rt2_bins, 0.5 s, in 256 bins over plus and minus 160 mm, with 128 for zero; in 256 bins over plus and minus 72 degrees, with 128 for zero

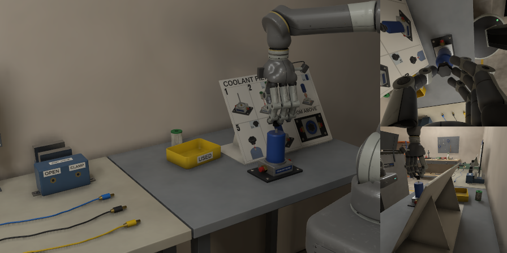R 515 -196 195, 1 0 -100, -90 44 -1, 34, tips 0 -27 176, 30 22 177, 0 30 179, -30 22 177. Camera -318 885 607, 72 -62 -31, -66 -75 -3

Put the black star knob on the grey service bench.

0 154 154 121 128 128 96 223 128 127 129 128 128 128 128 129 129 128 128 128
